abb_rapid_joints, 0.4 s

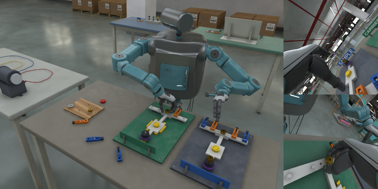R joints 96 17 -92 81 117 -64 -57, 474 26 50, -1 -1 -100, -38 92 0, 33, tips 15 23 124, 24 71 125, 6 70 126. L joints 26 57 -22 130 1 -51 48, 571 290 131, 70 8 -71, -71 19 -68, 96, tips 15 12 123, 21 -106 124, 4 -106 125. Torso joints 242. Base. Camera 1479 175 748, -82 -25 -51, -30 95 2
T_ROB_R: MoveAbsJ [96.2,16.8,-91.9,80.6,116.8,-63.7,-56.5], vmax, fine, tool0;
T_ROB_R: g_MoveTo 32.9;
T_ROB_R: Set_thumb [14.8,22.7,124.5];
T_ROB_R: Set_index [24.0,70.7,125.3];
T_ROB_R: Set_middle [6.5,70.4,125.7];
T_ROB_L: MoveAbsJ [26.5,57.3,-22.2,130.1,0.5,-50.9,48.3], vmax, fine, tool0;
T_ROB_L: g_MoveTo 96.0;
T_ROB_L: Set_thumb [15.2,12.0,123.1];
T_ROB_L: Set_index [21.2,-105.7,124.2];
T_ROB_L: Set_middle [4.1,-106.2,125.3];
Set_torso [241.8];
Set_base [0.0,0.0,0.0];

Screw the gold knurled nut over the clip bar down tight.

T_ROB_R: MoveAbsJ [95.4,-4.6,-89.8,46.6,120.6,-100.4,-109.1], vmax, fine, tool0;
T_ROB_R: g_MoveTo 31.9;
T_ROB_R: Set_thumb [14.9,23.1,124.5];
T_ROB_R: Set_index [24.0,71.3,125.4];
T_ROB_R: Set_middle [6.5,70.3,125.7];
T_ROB_L: MoveAbsJ [26.5,57.3,-22.2,130.2,0.6,-50.9,48.3], vmax, fine, tool0;
T_ROB_L: Set_index [21.2,-105.6,124.3];
T_ROB_L: Set_middle [4.1,-106.1,125.3];
